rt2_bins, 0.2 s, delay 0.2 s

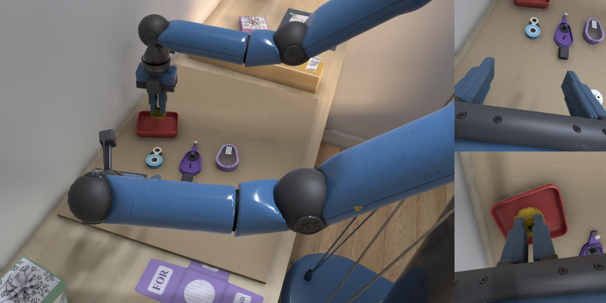R 669 -250 891, 0 0 -100, -100 4 0, 13. L 665 69 959, -3 -77 -64, -100 4 0, 94. Base. Camera 478 656 1629, 0 -72 -69, -99 -7 7

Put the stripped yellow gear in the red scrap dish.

0 128 132 122 128 127 128 233 128 128 128 128 128 128 0 128 128 128
